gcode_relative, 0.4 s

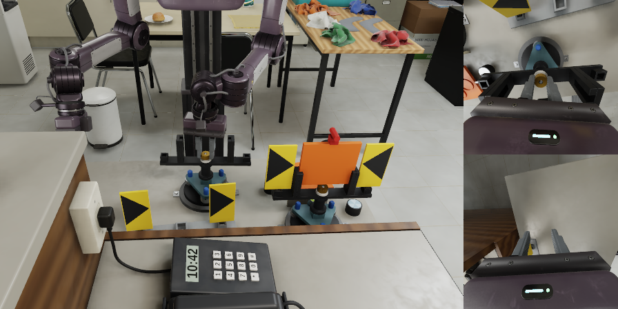R 376 -340 171, 34 0 -94, -94 1 -34, 44. L 334 2 151, 0 0 -100, -21 -98 0, 24. Base. Camera 1193 -2 764, -81 7 -58, 7 100 3

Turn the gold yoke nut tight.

T2 G91 G1 X0.3 Y0.7 Z-0.2 A-0.3 B0.0 C-46.0 S0.3
